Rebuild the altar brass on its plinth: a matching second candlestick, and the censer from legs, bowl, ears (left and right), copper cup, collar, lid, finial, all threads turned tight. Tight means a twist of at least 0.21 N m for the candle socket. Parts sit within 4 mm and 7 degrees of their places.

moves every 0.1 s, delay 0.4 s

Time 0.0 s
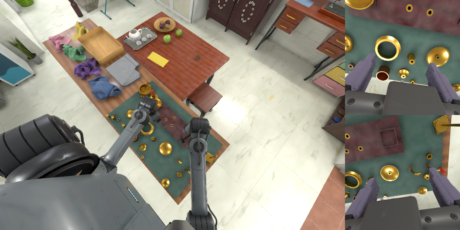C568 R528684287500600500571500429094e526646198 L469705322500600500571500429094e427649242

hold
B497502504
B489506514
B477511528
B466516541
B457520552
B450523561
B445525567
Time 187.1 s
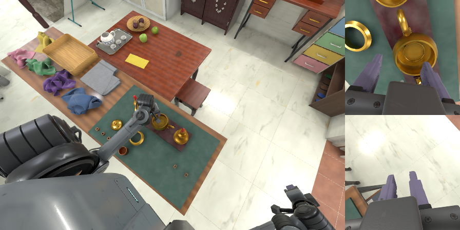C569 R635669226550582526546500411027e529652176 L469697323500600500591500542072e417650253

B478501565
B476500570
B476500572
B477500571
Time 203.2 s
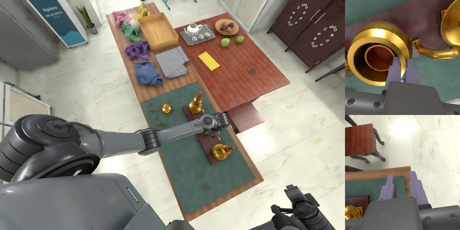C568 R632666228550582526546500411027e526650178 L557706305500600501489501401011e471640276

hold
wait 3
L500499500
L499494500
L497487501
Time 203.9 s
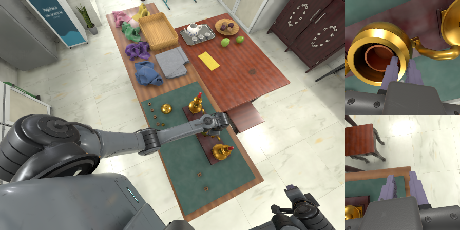C568 R632666228550582526546500411027e526650178 L557707305500600501489501401022e471640276

L489480508500499500500
L480475516500497500500
L470478524500493500500
L464485528500489500516
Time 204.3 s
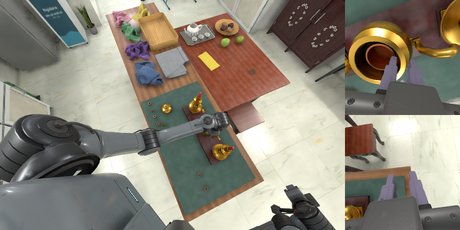C568 R632666228550582526546500411027e526650178 L556705305500600501489501401022e471640276

L461496530500487501500
L460506531500486501500
L461513531500486500500
L461517530500486500500
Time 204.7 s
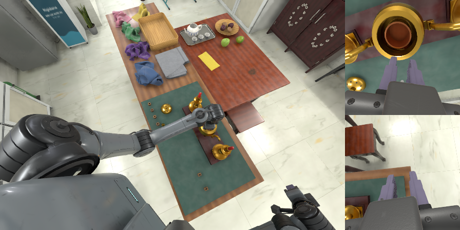C568 R632666228550582526546500411027e526650178 L546695313501600501497501400022e465643275

L462519530500486500500
L462520529500486500500
L462520529500486500500
L462520530500486500500
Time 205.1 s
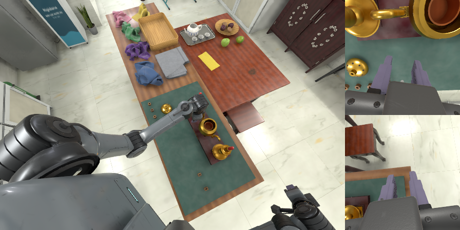C568 R632666228550582526546500411027e526650178 L529698326500600501518501402038e455646275

L462520530500486500500
L463519529500486500500
L464519528500487500500
L466518527501488500500
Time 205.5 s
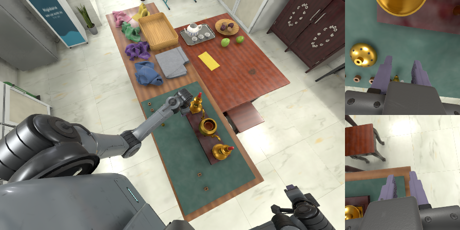C568 R632666228550582526546500411027e526650178 L511707339500600500539500408038e448648275

L471515523501492500500
L477511517500496500500
L486507511500498500500
L492504506
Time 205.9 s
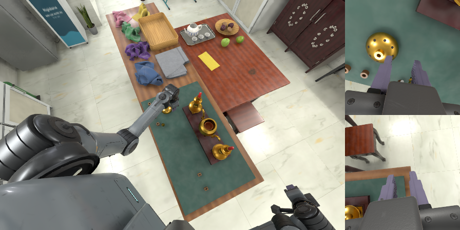C568 R632666228550582526546500411027e526650178 L495716352500600500557500418038e445648278

L496502503
hold
hold
hold
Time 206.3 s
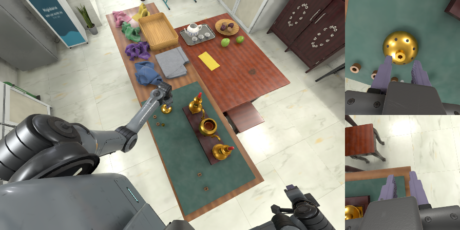C568 R632666228550582526546500411027e526650178 L486720359500600500562500422038e444647281

hold
L500506499
L500512499500500501500
L500518499
L500521500
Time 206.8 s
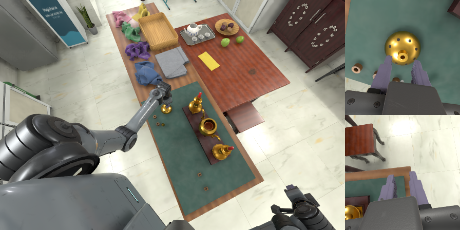C568 R632666228550582526546500411027e526650178 L486721359500600500562500422038e443647282

L500517500
L500510501500500500462
L500505501
L500502500
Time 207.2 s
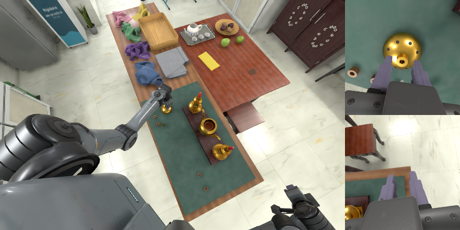C568 R632666228551582526546500411027e526650178 L486727359499600500562500422038e443647283

hold
hold
hold
hold
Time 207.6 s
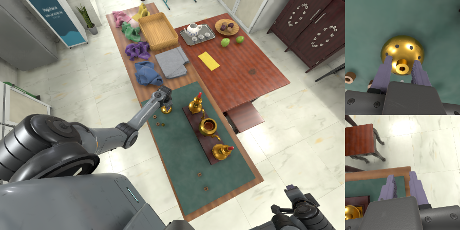C568 R632666228551582526546500411027e526650178 L486731359499600500562500422038e444646285

hold
L500494500
L501485499
L506473495
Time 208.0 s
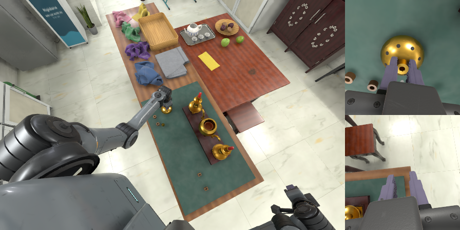C568 R632666228550582526546500411027e526650178 L486731359499600500562500422020e444646285

L513465489
L524466479
L532471472
L535475469
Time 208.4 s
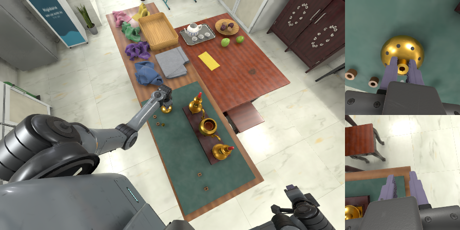C568 R632666228550582526546500411027e526650178 L486727359499600500562500422020e444646284

L536477468
L536478468
L536478468
L536478468
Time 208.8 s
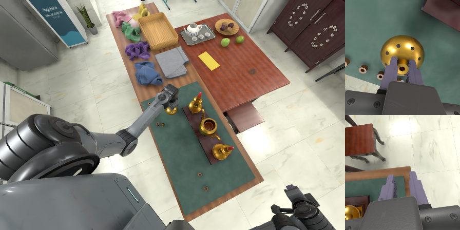C568 R632666228550582526546500411027e526650178 L497713349499600500562501422020e444648277

L537478469
L538478470
L539479471
L541480473
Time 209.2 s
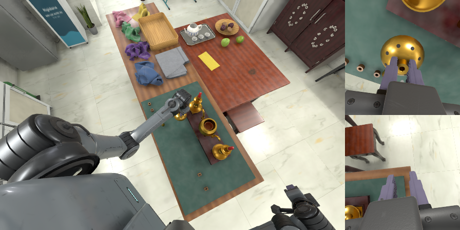C568 R632666228550582526546500411027e526650178 L513703334499600500562501422020e446648274

L543482476
L546486483
L546491490
L542496497
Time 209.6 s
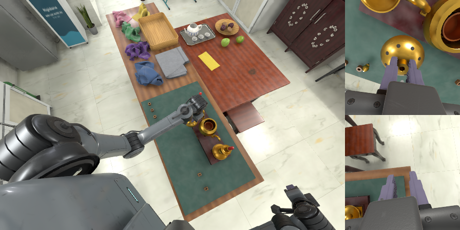C568 R632666228551582526546500411027e526650178 L530694321499600500562501422020e452647274

L533501501
L519504502
L508505501
hold
